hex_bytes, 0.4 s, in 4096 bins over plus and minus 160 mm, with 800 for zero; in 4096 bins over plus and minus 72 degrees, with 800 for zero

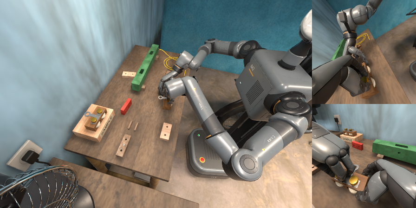R 113 646 606, 10 82 -57, -99 15 3, 43, tips 17 16 124, 26 76 125, 6 76 124, -14 43 56. L 119 619 527, 0 100 0, -1 0 -100, 18, tips 17 -29 124, 25 -63 125, 6 -65 125, -13 -40 61. Base. Camera 674, 5 78 62, 100 -6 0

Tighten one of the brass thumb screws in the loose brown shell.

800800800800800800B487EF7FF8018008057F48008008008008008007F27F880A7FA805319D777FF7D68048038048028007EB807800806853800800800
